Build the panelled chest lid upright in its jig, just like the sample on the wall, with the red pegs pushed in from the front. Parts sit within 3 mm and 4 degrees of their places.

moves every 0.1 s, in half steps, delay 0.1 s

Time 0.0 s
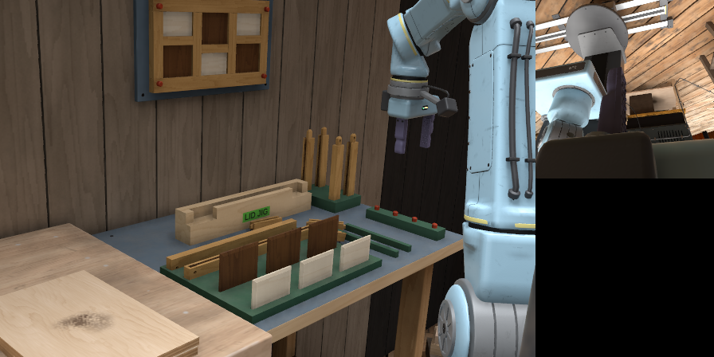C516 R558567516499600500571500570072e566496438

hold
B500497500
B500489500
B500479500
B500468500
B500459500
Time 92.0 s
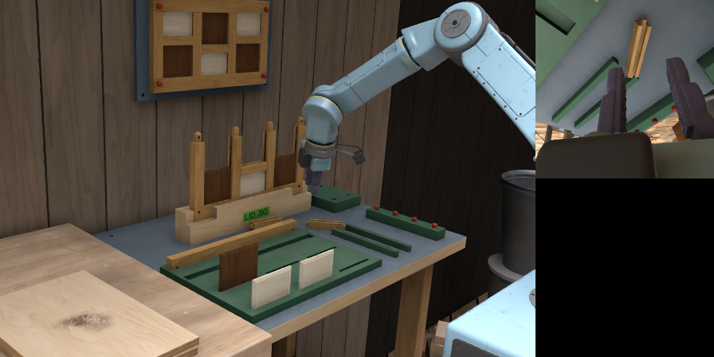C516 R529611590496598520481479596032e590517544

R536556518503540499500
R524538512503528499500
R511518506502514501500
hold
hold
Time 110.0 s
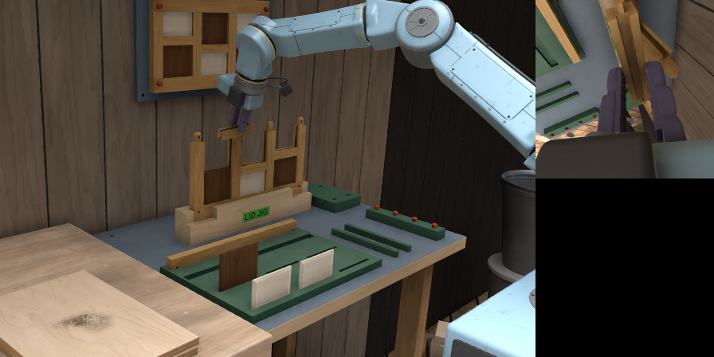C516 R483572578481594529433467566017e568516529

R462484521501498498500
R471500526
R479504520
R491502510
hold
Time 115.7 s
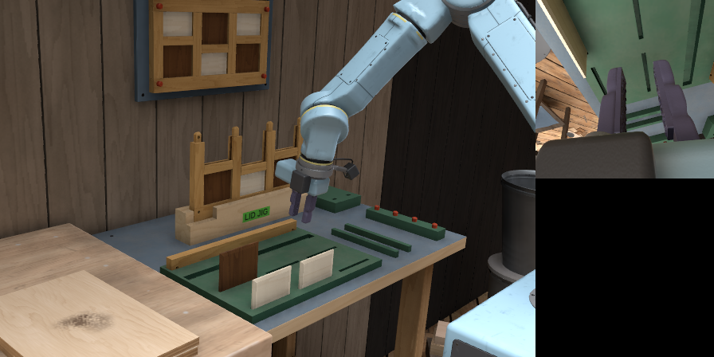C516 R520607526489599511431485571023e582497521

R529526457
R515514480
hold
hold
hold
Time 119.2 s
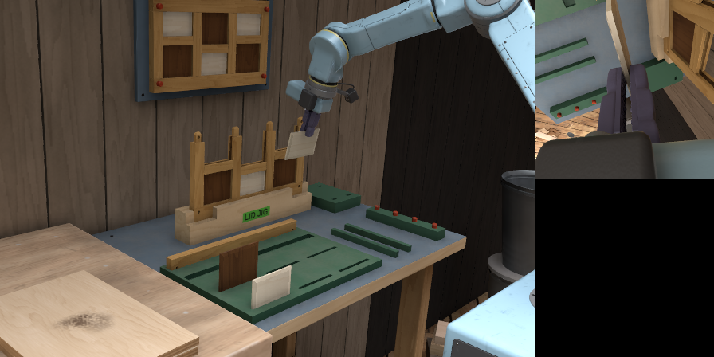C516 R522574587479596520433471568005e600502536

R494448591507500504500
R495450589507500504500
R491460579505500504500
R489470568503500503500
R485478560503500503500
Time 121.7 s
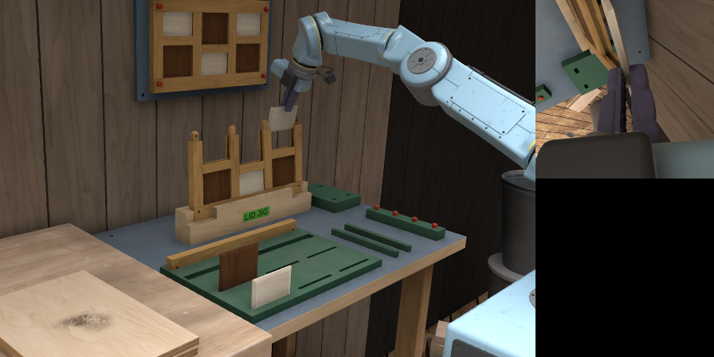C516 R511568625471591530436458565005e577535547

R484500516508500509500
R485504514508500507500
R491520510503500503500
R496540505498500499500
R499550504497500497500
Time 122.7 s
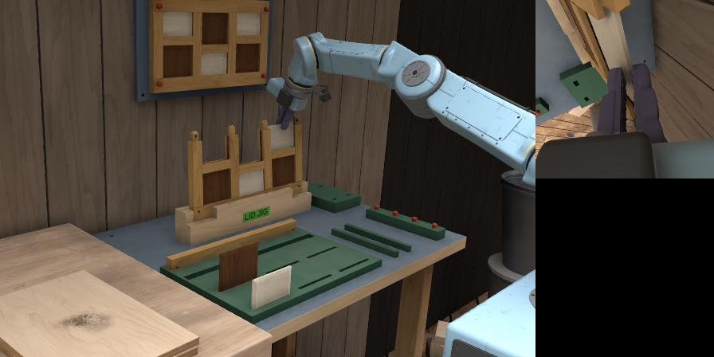C516 R509580626472592528435460565007e576542549

hold
hold
R497502503502500501510
R497502503502500501508
hold
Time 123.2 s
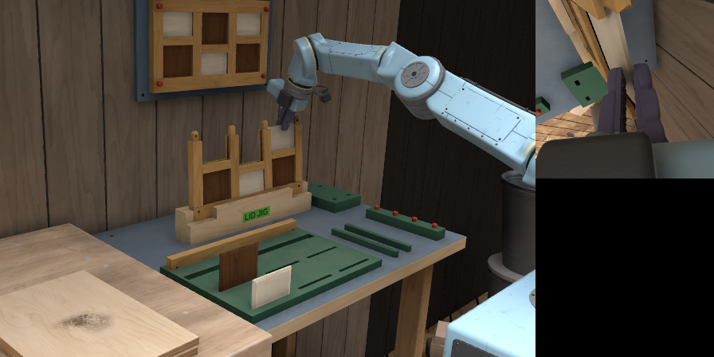C516 R510580626472592528435460565011e575542549

hold
hold
hold
R509484490
R520468477e557432506
R523468461e565420500
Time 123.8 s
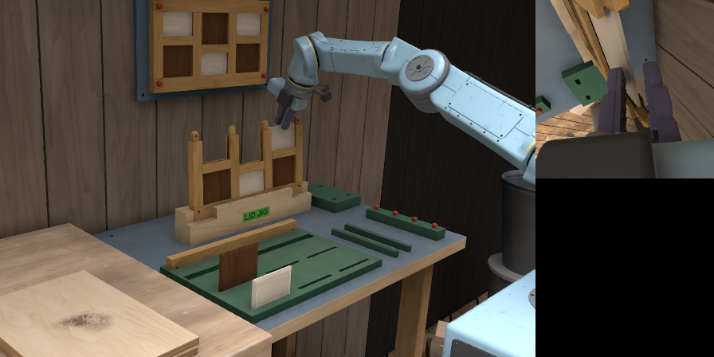C516 R511578625472592528435460565015e577539549

R518482449498500499500
R513492439496500499500
R502506423497500497500e535444482
R485524409495500496503
R474532399493500496503
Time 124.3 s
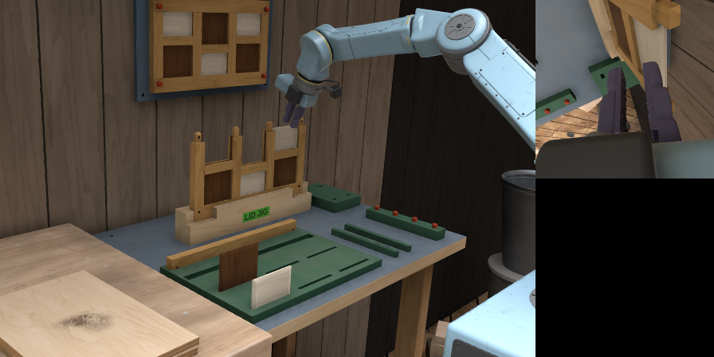C516 R514576608474593527435462566015e592520547

R475532402494500494500
R475532402494500494500
R475532402494500494500
R477532402496500494500
R475532402495500496500
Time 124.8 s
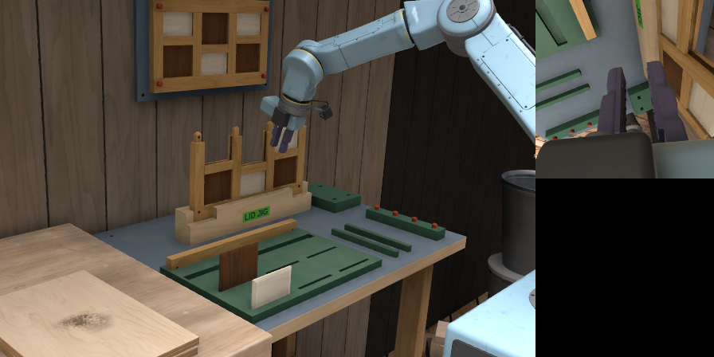C516 R507585580479595522433470568018e589511539

R475532402493500496500e476490477
R475532402494500494500e471494478
R476532400494500494500
R475532402496500494503
R477532402495500496500
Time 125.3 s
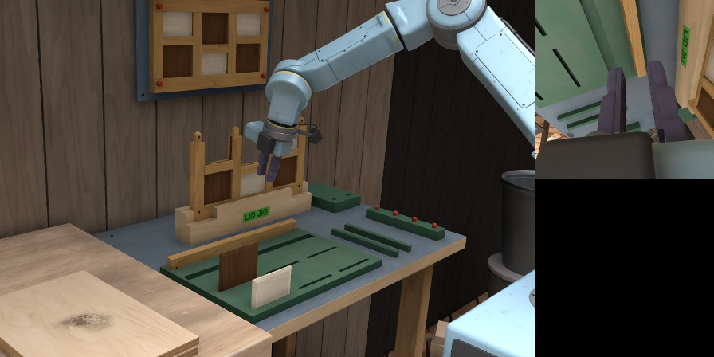C516 R500594553484597517432476570018e581507532

R475532402493500496500
R477532402494500494500
R475532402496500494500
R477530402496500494500e459512472
R477530407495498496500
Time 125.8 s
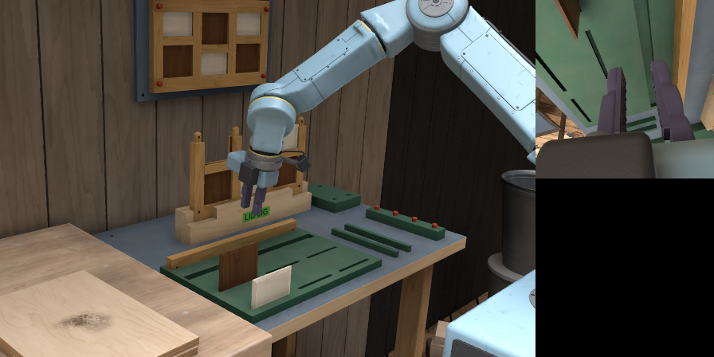C516 R494603526488599512431483571021e570508523

R482526425495500496500
R486518445497500497500
R493508470
hold
hold
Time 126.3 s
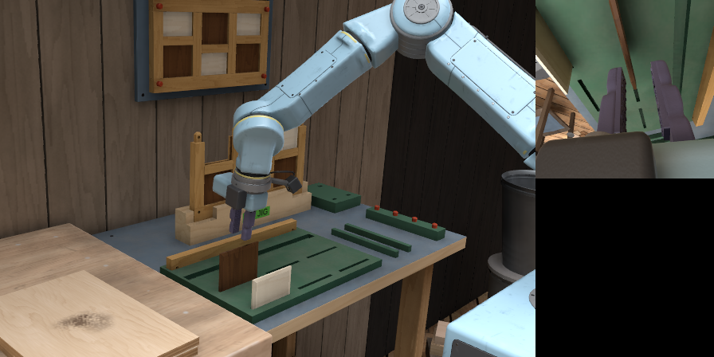C516 R490608510491599509430487571021e561511517

hold
R499522502498500499497
R499542504
R497538503499500502496
R497520501499500502500
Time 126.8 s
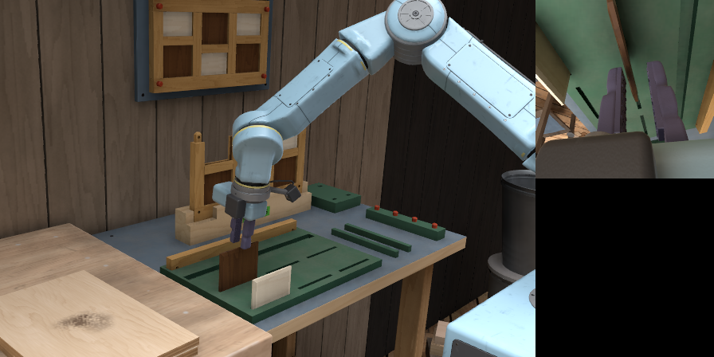C516 R490614511491599509430488571016e560514518

R499506502
hold
R500500500
R500500500500500500484
hold
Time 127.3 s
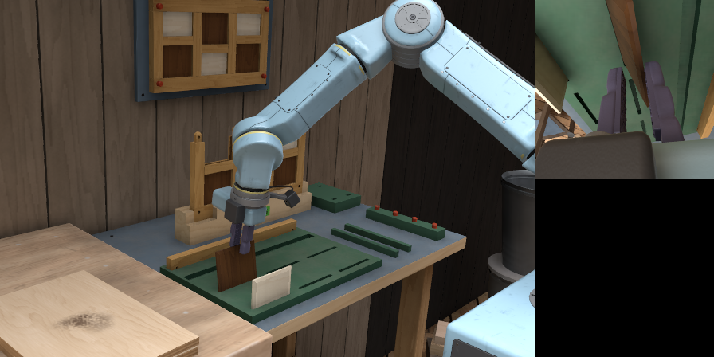C516 R490615511490599508431487571014e559515518

hold
hold
hold
hold
R500478500
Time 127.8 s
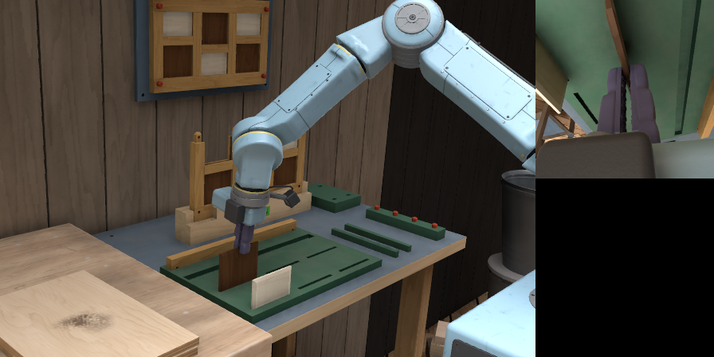C516 R490615511491599508431487571005e559515518

R500456506
R504444535503500503500
R509444564503500503500
R512442580503500503500
R513442584505500504500
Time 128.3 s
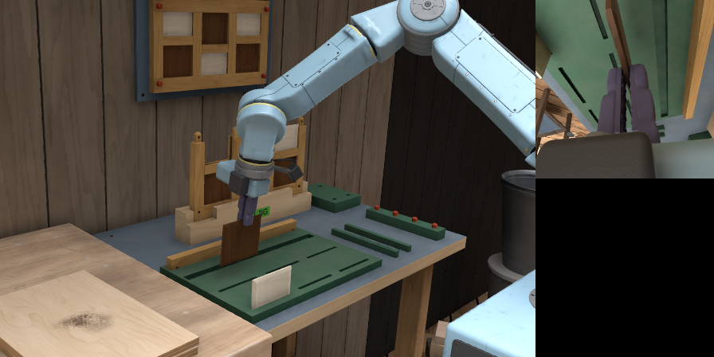C516 R491603521489599510431485571005e565510520

R512442586505500504500e542488526
R512442588505500504500
R512444588505500504500
R510444585505500504500
R512444586503500503500
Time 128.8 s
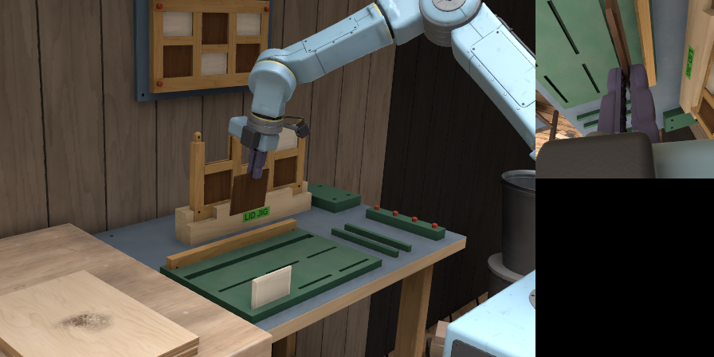C516 R494587544485598514431479570005e576506526

R514442588503500505500
R512444586504500506500
R510444585505500504500
R512444586505500504500
R512444586505500504500
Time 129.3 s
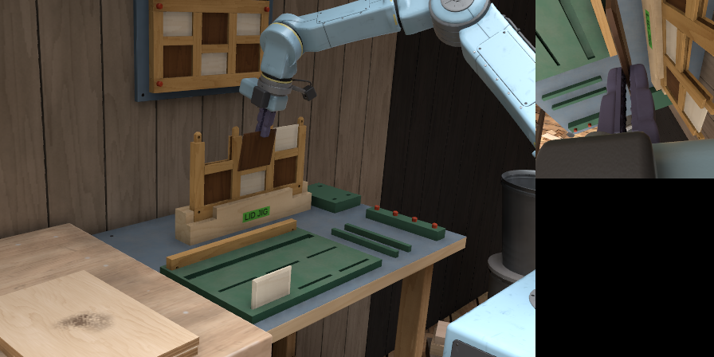C516 R497571568481597518432474569005e582506530

R514442588505500504500
R510444585505500504500
R506454580505500504500
R500460573
R491476560503500503500
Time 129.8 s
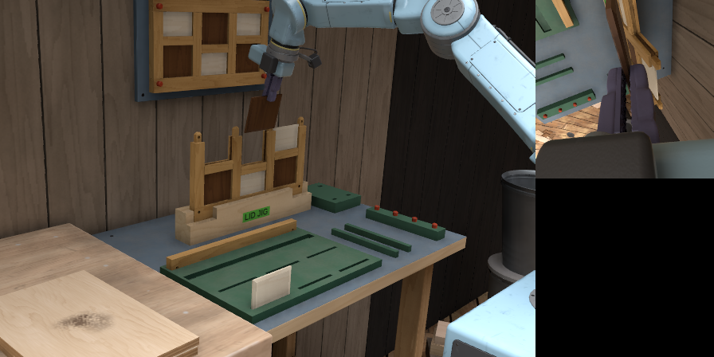C516 R500556591478595522433469567005e580512535

R482496543
R479504531
R484506516
R494502504
hold
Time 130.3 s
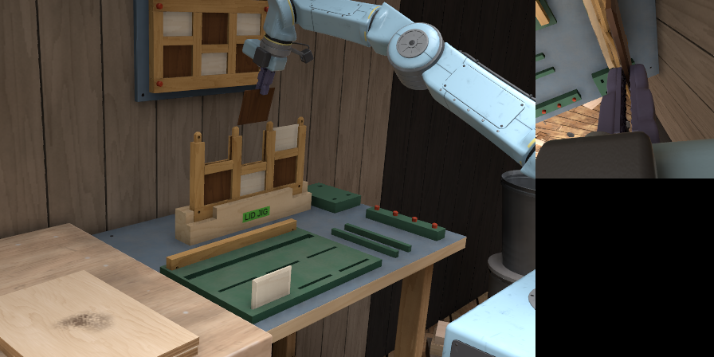C516 R496555600476594523433467567005e568526536

hold
hold
hold
R502512501496500499500
R502524501494498498500
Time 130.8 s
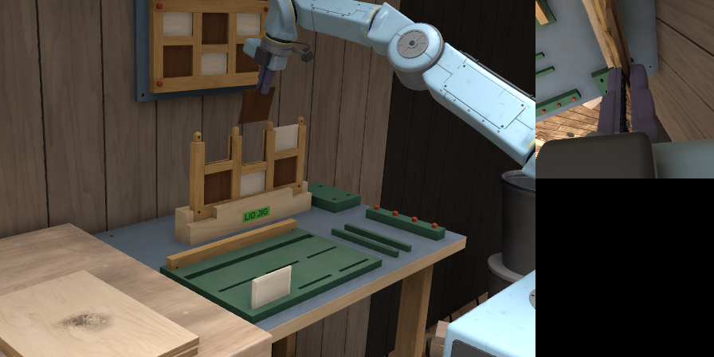C516 R496555600476595522433467567005e567527536

R499526502494498498500
R499522502
R497520501
R499518504
R491512510503500503500
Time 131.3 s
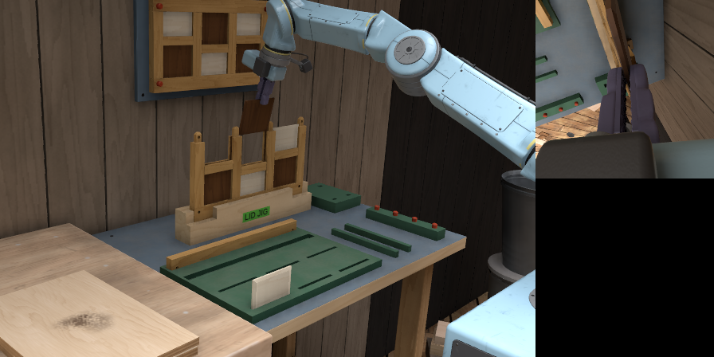C516 R496561601477595519432470567005e567530538

R482506517506500506500
R479500520510500509500
R481496521511500512500
R483496520511500512500
R483498520511500510500
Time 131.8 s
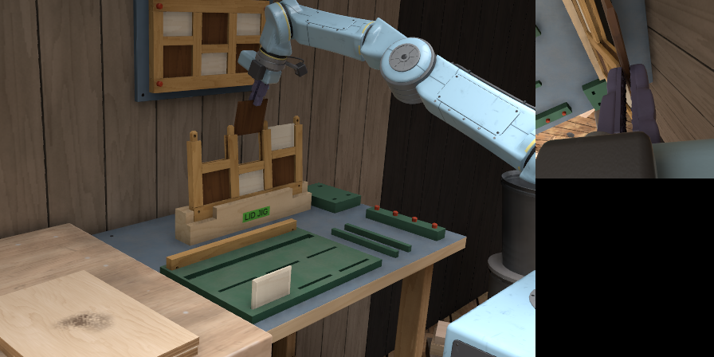C516 R492562605471592525435461565005e565533538

R481500519511500510500
R484506518510500509500
R491528510503500503500
R499550504497500495500
R500564500492500491500
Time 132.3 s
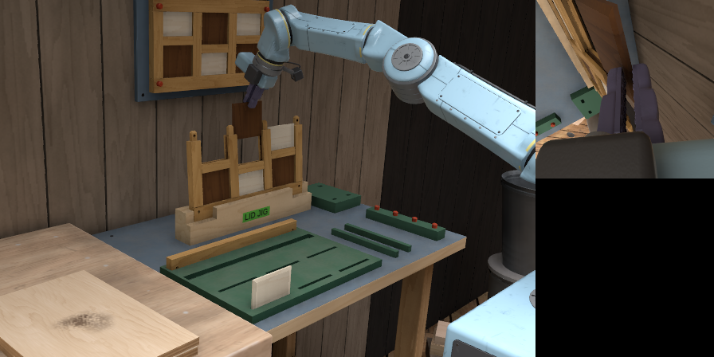C516 R489566608467589530437455563007e566533539

R501562498492500493500
R503554497494500494500
R505540497496500494500
R503526499497500497500
hold
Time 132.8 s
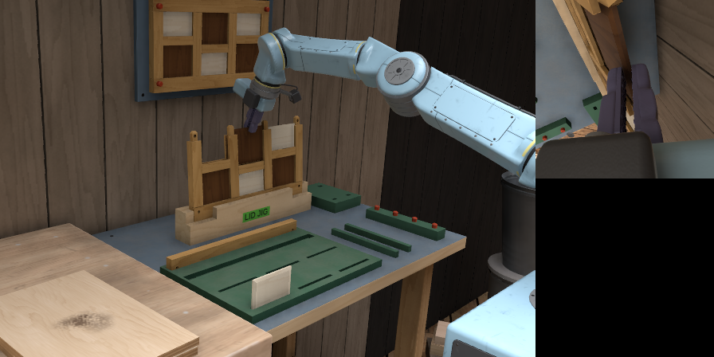C516 R490579607473593524434464566006e565540541

hold
hold
R499500504500500500510
R499500504500500500509
hold
R499500502502500501500
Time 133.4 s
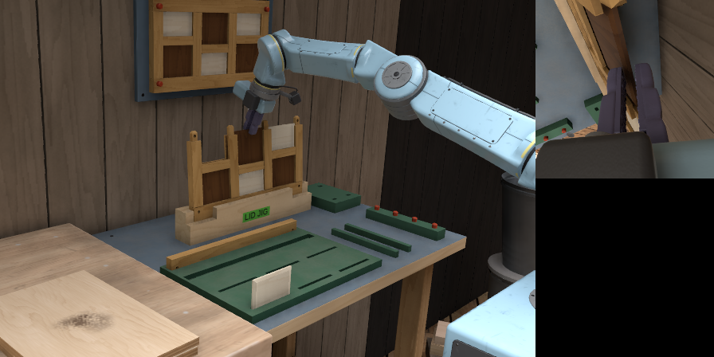C516 R490580607473594523434465566014e564542541

hold
hold
R509484492
R519468481e549436510
R526466464500500500500
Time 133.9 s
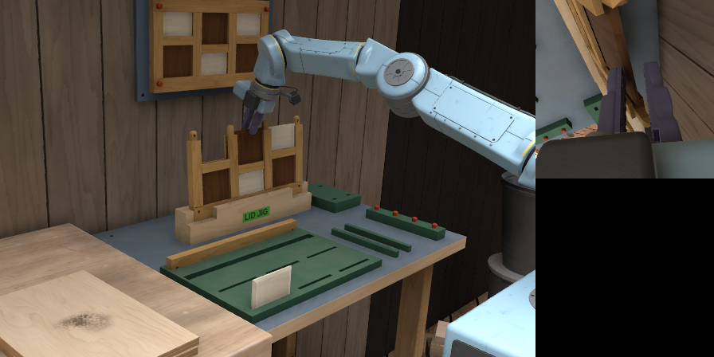C516 R491579606473593523434465566015e566538541

R525482454
R524492445498500499500
R521506429497500497500
R513526414496500494500
R508538404496500494500
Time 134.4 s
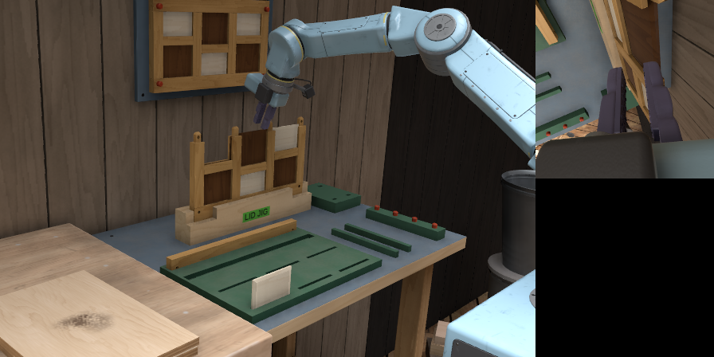C516 R498574593474594523434466566015e581518540

R507538406495500496503
R507536406495500496500e509470480
R505538405496500494500e502476480
R505538405496500494500
R506536403495500496500
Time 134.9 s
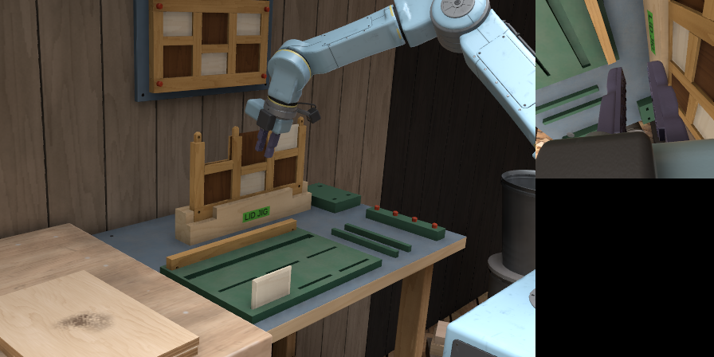C516 R500585566479596519432471568018e584508534

R508538404495500496500
R506538403496500494500
R506538403496500494500
R507536406496500494503
R508536404496500494500
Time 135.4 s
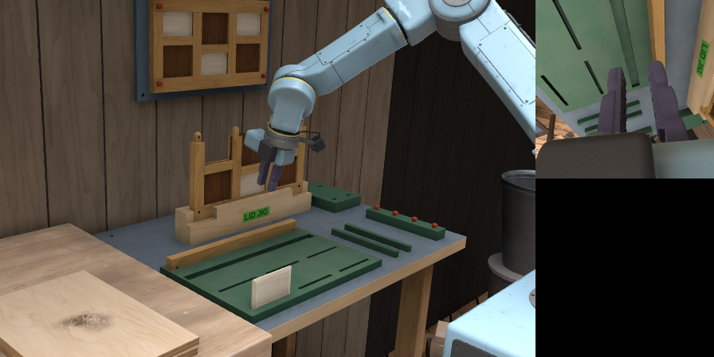C516 R502595540483597515431477569018e580503526

R505536405495502496500
R506538403495502496500e470502476
R506538403496500494500
R507538406496500494500
R507536408496500494500
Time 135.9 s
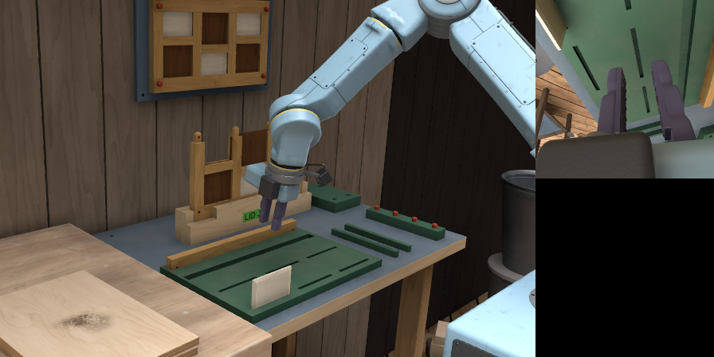C516 R504606513488599511431483571021e571502518

R506530422
R503522444497500497500
R503512470
hold
hold
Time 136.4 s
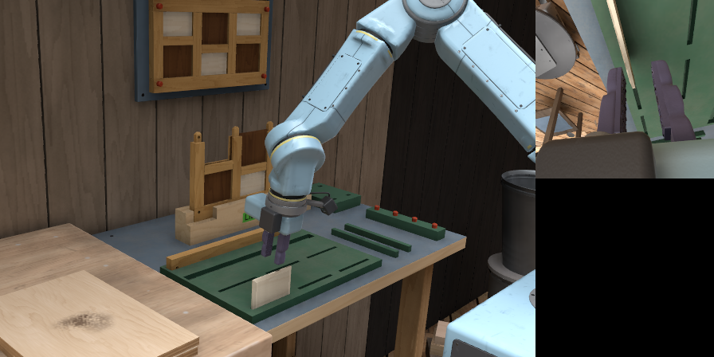C516 R505613495491599509431487571021e564504511

hold
R497522501500500500497
R497542501500498500495
R497536503
R499520504
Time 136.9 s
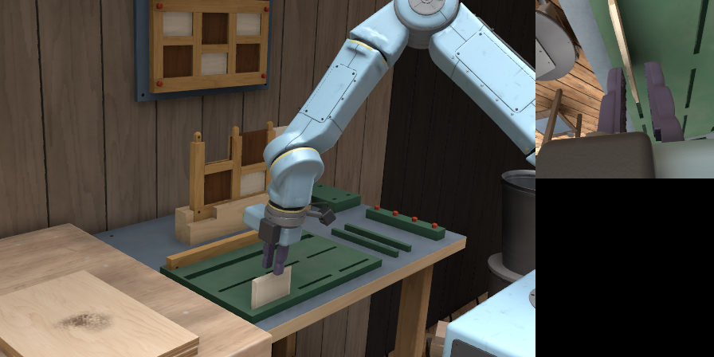C516 R505619496491599508430488570016e561506511

R497508501
hold
hold
R502500501500502500484
hold
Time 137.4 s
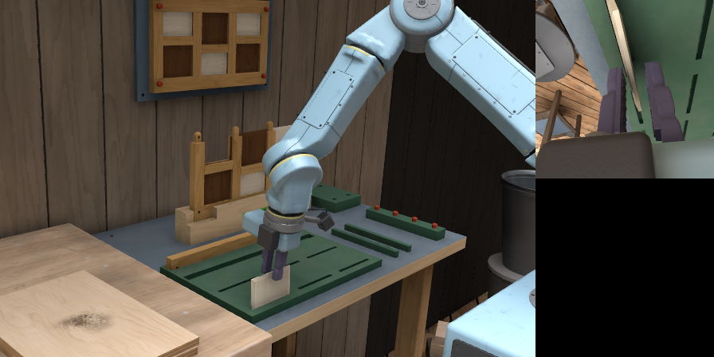C516 R505620496491599509430488570016e560508511

R500500500500500500500
hold
hold
hold
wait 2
R499478502
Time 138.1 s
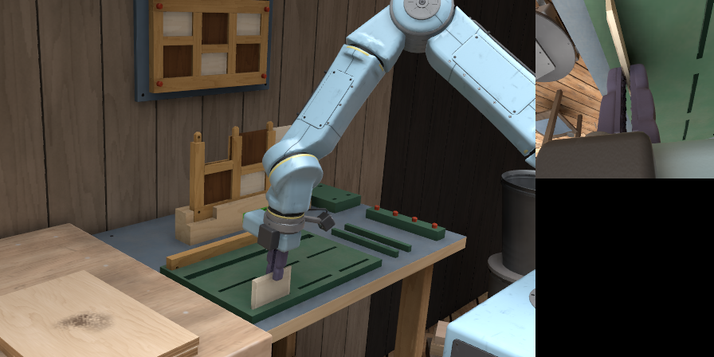C516 R505620496491599508430488571005e560508511

R498456508
R489442534503500503500
R483442560503500503500
R477440577503500503500
R476442581504500506500e534494530
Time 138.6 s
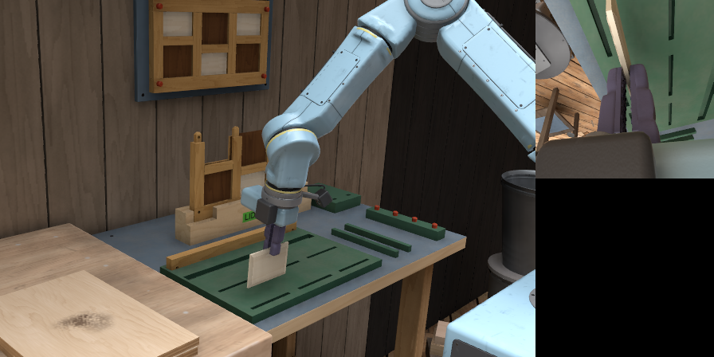C516 R503609503490599510431486571005e566503513

R475442584504500506500
R476442587505500504500
R476444582505500504500
R476444582505500504500
R478444583504500506500
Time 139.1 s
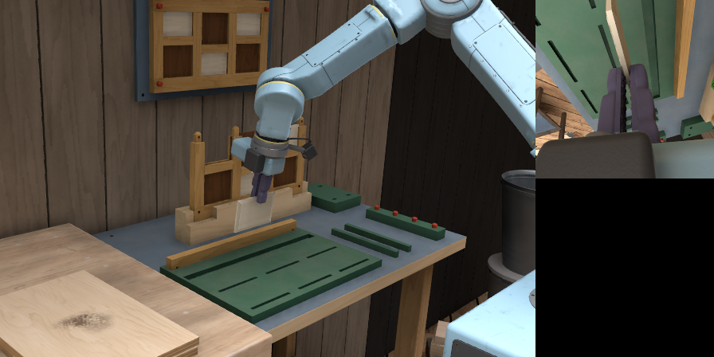C516 R496593526486598514431480570005e574502520

R477442585504500506500
R475442584507500504500
R476444582507500504500
R476444582505500504500
R477442585504502506500
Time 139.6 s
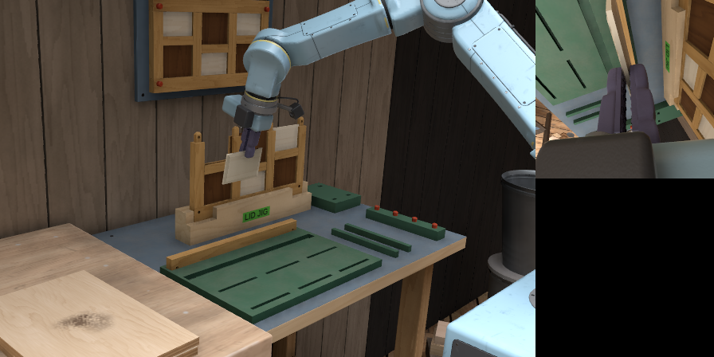C516 R489577549481596518432474568005e575504524

R476444582504502506500
R476444582505500504500
R476454574505500504500
R475464565
R474476555503500503500
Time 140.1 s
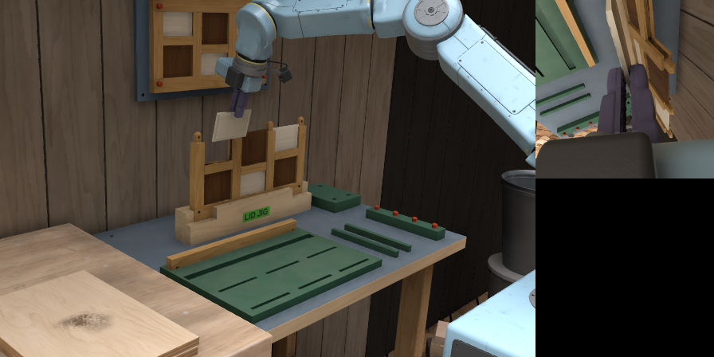C516 R482562571477595522434468568005e569513527

R473494540
R475502532
R483504520
hold
R500498500
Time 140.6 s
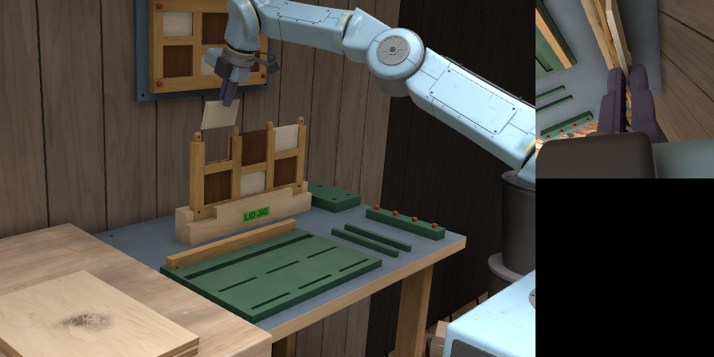C516 R476560582476594523434467567005e555530526

hold
hold
hold
R499516502499500497500
R499530502497500497500
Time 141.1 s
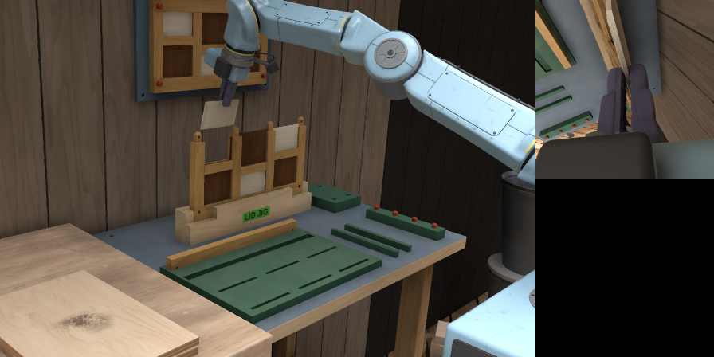C516 R476560582476594523434466567005e555530526

R499532502
R501522503498500499500
R497518501
R495520503
R491512510503500503500
